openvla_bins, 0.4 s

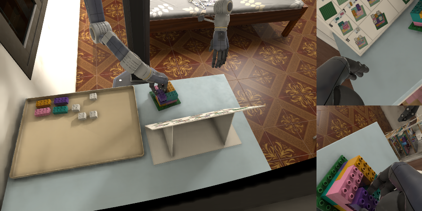R 8 -69 950, 9 72 68, 92 -33 23, 14, tips 14 28 124, 15 68 125, 6 45 63, -10 43 56, -22 42 51. L 285 -253 1018, -3 54 84, -3 -84 54, 96, tips 15 12 123, 21 -106 124, 4 -106 125, -12 -107 122, -28 -104 102. Base. Camera 836, 4 -55 -84

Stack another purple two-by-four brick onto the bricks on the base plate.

128 132 134 128 128 128 0 128 128 128 128 128 128 128 128 128 128 128 128 128 128 128 128 128 128 128 128 128 255 128 128 128 128 128 128 128 128 128 128 128 128 128 128 128 128 128 128
